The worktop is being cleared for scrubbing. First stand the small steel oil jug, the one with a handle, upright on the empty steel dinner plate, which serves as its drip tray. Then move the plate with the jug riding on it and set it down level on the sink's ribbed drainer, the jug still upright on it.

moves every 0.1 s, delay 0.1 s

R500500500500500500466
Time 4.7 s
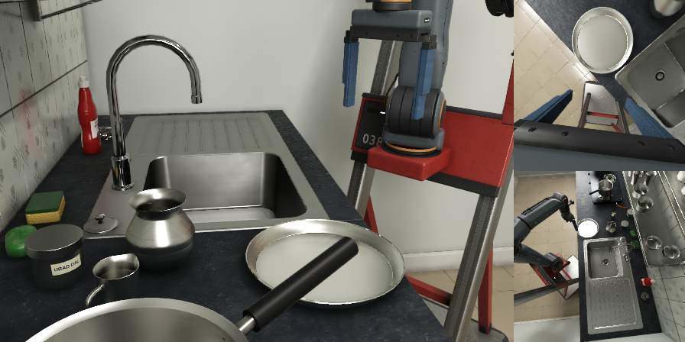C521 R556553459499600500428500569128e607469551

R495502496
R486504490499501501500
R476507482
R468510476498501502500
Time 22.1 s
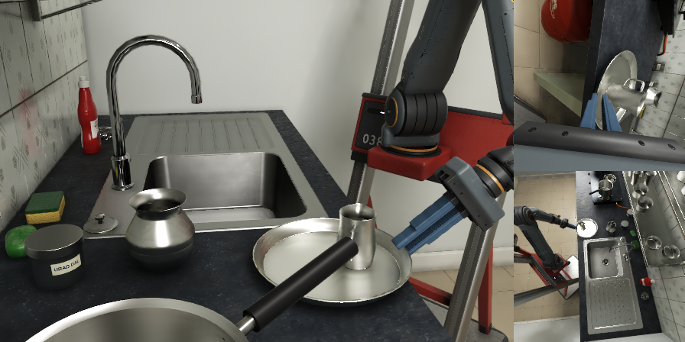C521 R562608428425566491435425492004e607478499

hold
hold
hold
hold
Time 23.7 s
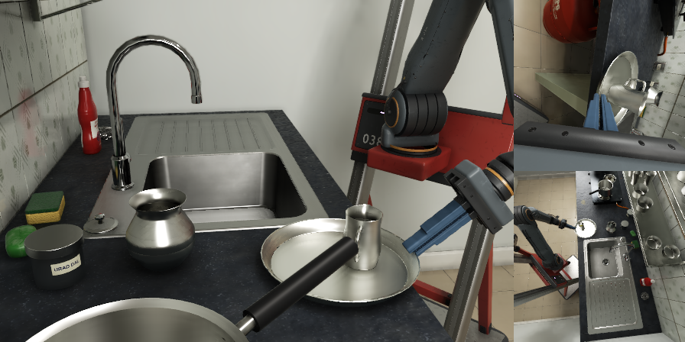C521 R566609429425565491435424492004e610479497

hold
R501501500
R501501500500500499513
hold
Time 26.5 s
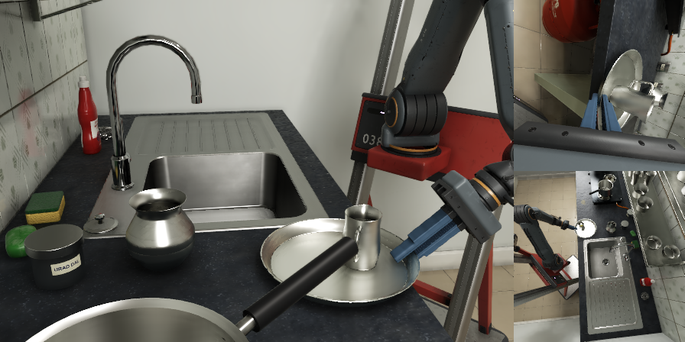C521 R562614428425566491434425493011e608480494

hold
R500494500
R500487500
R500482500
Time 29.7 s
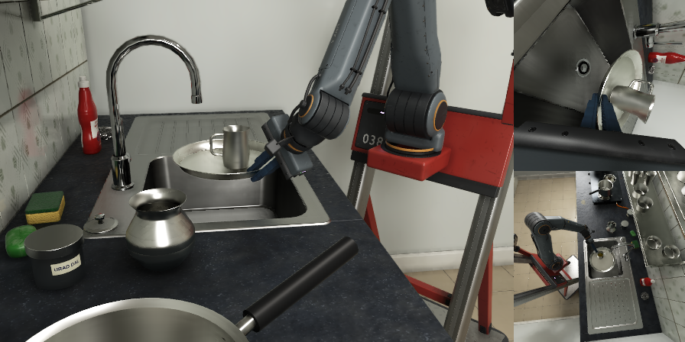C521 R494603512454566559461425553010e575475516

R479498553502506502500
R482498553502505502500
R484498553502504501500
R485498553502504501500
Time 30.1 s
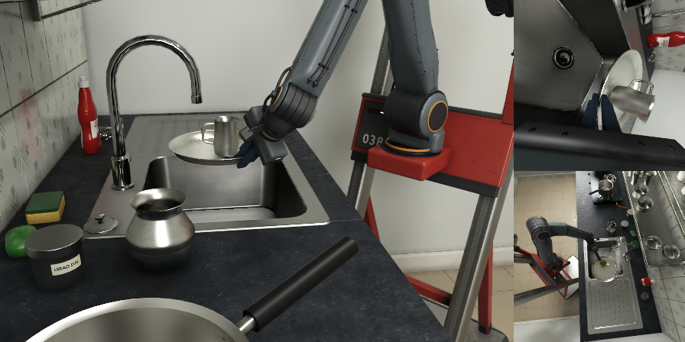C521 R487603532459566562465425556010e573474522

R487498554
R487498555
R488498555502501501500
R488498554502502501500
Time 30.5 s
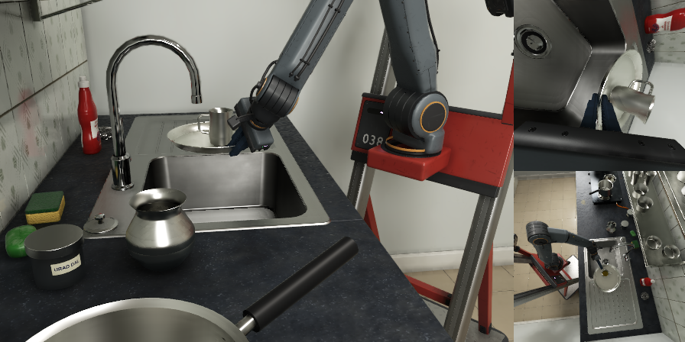C521 R482603554460566563466425557010e572473530

R488498555
R488498555
R488498555502501501500
R488499552502502501500
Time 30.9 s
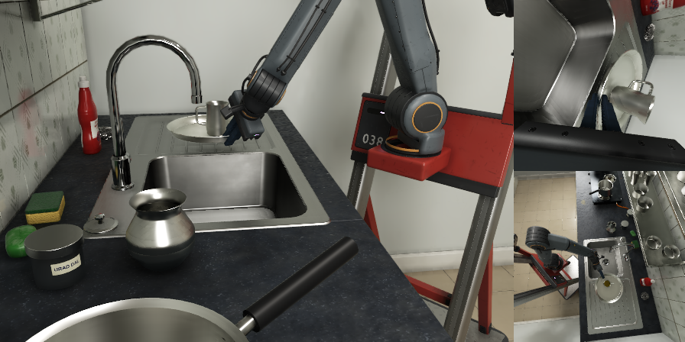C521 R477603578461566564467425558010e570473537

R489500547
R490501541
R492507531
R494513522
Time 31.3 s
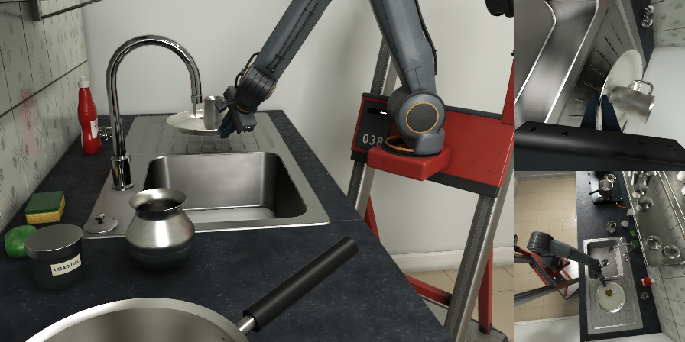C521 R473604597462566565468425558010e566474544

R496513512501501501500
R497511505499501500500
R499510501498500498500
R500508500498499498500
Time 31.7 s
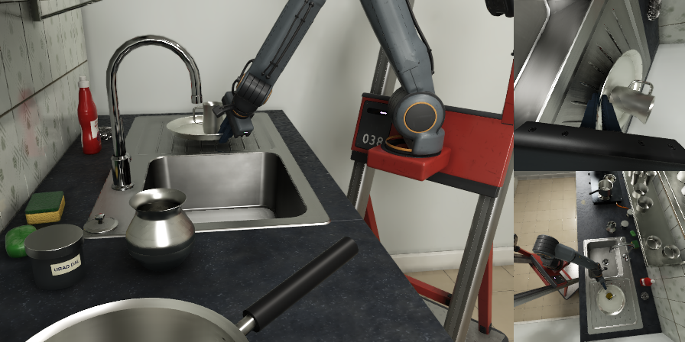C521 R472610602463568563468427560010e560477547

R500504500499500500500
R500502500500500500500
hold
hold
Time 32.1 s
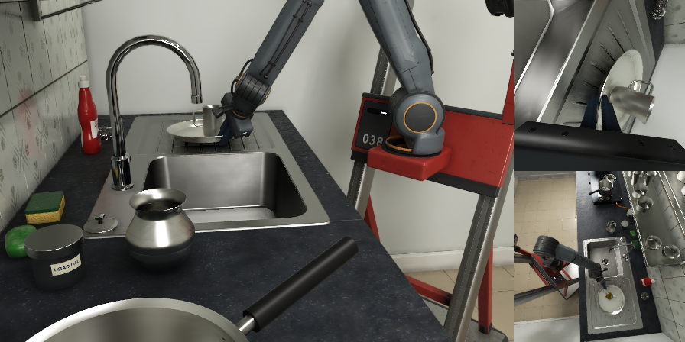C521 R472612602465570562466429561010e559477548

R499500500500500499510
R500497499500500499507
R501497497497500497500
R504498493493500496500
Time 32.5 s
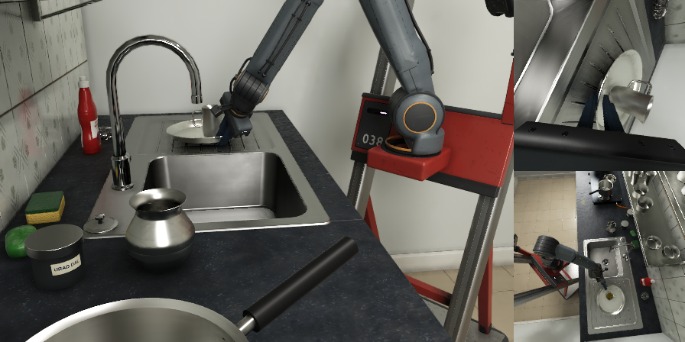C521 R472611602466571562465429562020e560477548

R506494490493499496500
R508487487495499498500
R508480486497500499500
R507475487499500499540
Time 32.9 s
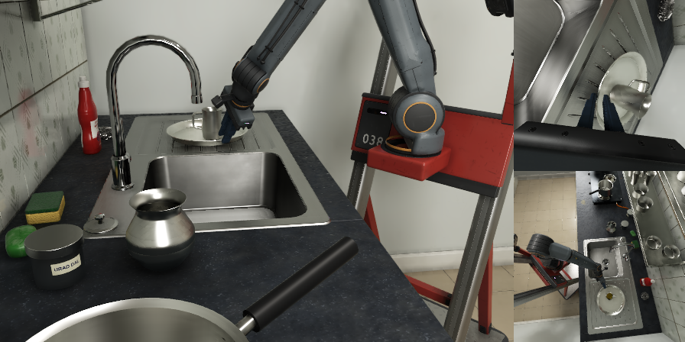C521 R475607597468577555462436567017e566475547

R506467490500500499540
R504462493500500500540
R502467496499500500540
R501477497500500500540
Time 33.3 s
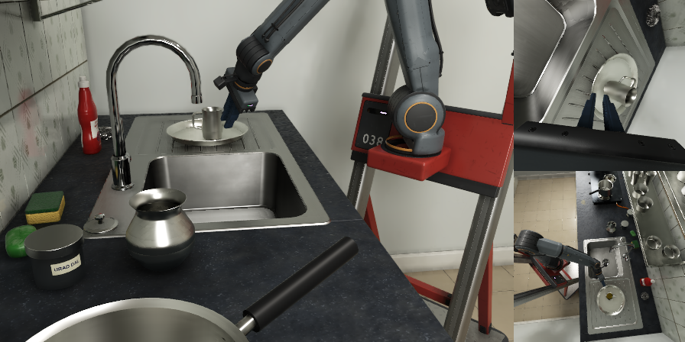C521 R477593593469578555462437567025e578471544

R501489499500501500534
hold
hold
hold
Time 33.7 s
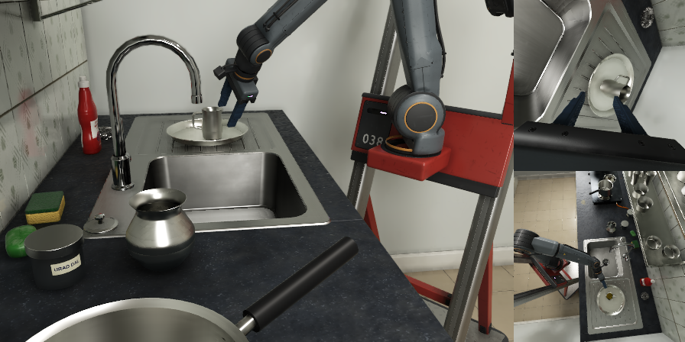C521 R477589593469578555462437568070e583470544

hold
hold
hold
hold
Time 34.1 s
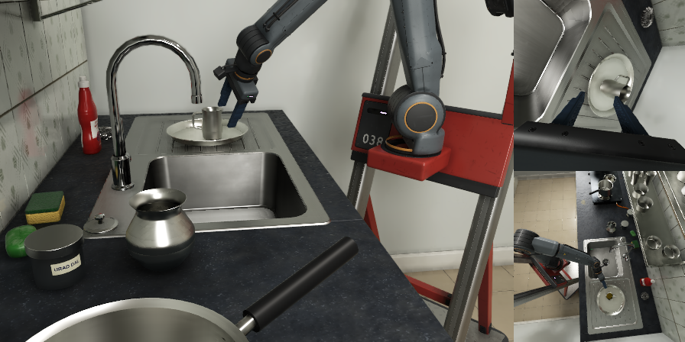C521 R477589593469578555462437568070e583470544

hold
hold
hold
hold
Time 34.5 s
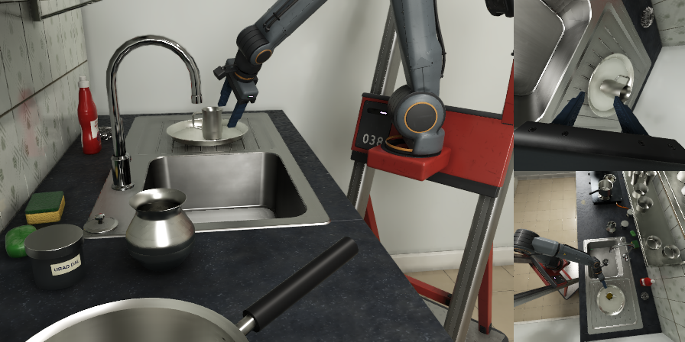C521 R477589593469578555462437568070e582470544

hold
hold
hold
hold
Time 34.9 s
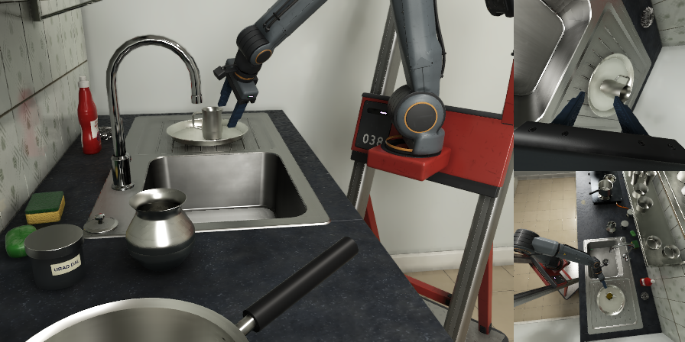C521 R477589593469578555462437568070e582470544

hold
hold
hold
hold
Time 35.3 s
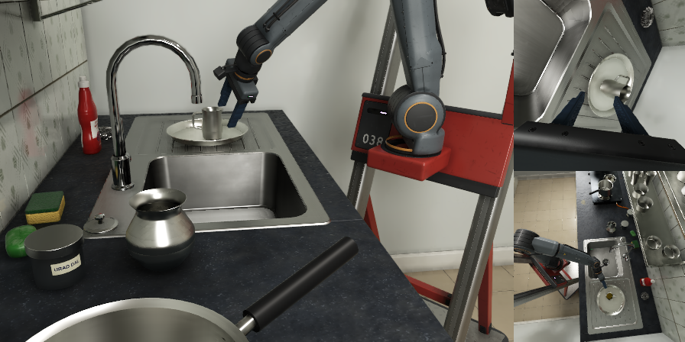C521 R477589593469578555462437568070e582470544

done
